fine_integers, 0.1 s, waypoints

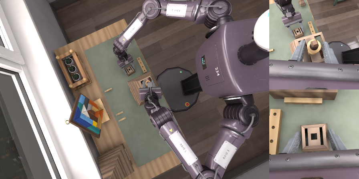R 499 -166 40, -23 53 -82, 91 41 1, 64. L 409 5 346, -7 -66 -74, -100 9 1, 40. Base. Camera 503 125 1191, -2 -11 -99, -99 16 0
49922,-16596,4003,-14075,-21793,-4517,6439,40853,485,34617,17000,-18636,6444,3986,0,0,0

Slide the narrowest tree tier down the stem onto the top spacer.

49031,-14868,13495,-14134,-21748,-4507,6152,40988,5970,38751,17010,-18647,6474,3986,13,8,2
